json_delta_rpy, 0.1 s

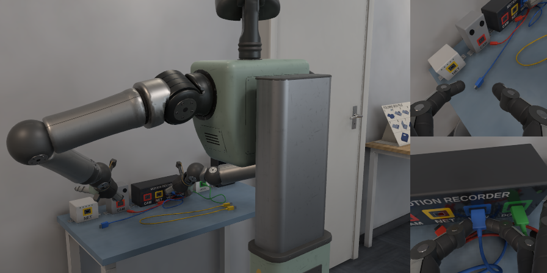R 672 -123 824, 81 -3 -58, -3 -100 1, 12, tips 0 -15 143, 23 87 141, 0 15 145, -23 78 145. L 512 247 937, 72 -40 -56, -65 -66 -37, 35, tips 0 27 144, 23 -102 129, 0 -26 146, -23 -102 129. Base. Camera -818 795 1423, 79 -58 -20, -59 -80 -1

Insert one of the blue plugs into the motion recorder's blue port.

{"right": {"position": {"x": -1.6, "y": 0.1, "z": 0.0}, "grip": 0.00}}
